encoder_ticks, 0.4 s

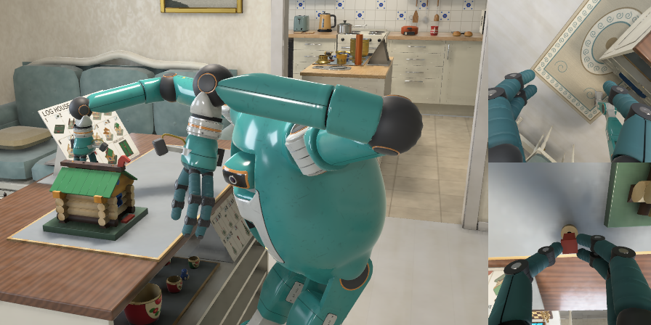R joints 66 90 -53 83 95 -81 -42, 485 -514 74, 0 0 -100, 61 80 0, 18, tips 0 -18 146, 12 17 146, -12 17 146. L joints 82 114 -40 125 -77 89 -50, 395 397 285, 29 13 -95, 3 -99 -12, 93, tips 0 56 146, 12 -55 147, -12 -54 147. Torso joints 436. Base. Camera 612 1266 669, -33 -89 -30, -94 35 -1
2795,3067,1448,2988,3124,1121,1565,18,0,-18,146,12,17,146,-12,17,146,2981,3342,1591,3468,1174,3063,1479,93,0,56,146,12,-55,147,-12,-54,147,436,0,0,2048

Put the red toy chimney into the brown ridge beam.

2885,3081,1494,3030,3143,993,1625,3,0,-11,143,12,11,145,-12,11,145,2981,3342,1591,3468,1174,3063,1479,94,0,57,146,12,-55,147,-12,-55,147,436,0,0,2048
